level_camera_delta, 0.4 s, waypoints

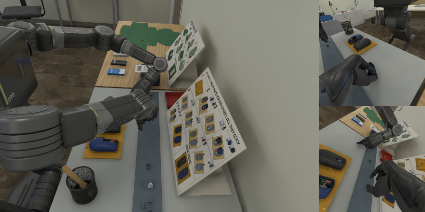R -23 590 571, 0 100 1, 19 -1 98, 11, tips 15 28 124, 15 65 125, 6 44 75, -10 40 66, -21 39 60. L -95 663 827, -45 88 17, 37 1 93, 0, tips 14 -39 125, 17 -55 126, 7 -43 69, -10 -41 62, -21 -40 56. Base. Camera 1493, 5 65 76, 100 -7 0

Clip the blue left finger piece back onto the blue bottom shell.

R500500500500500500501t499500500i499500500m499500500r500500500l501500499 L499496490494480479500t502492498i501506498m500500500r500500500l500500500 B500500500
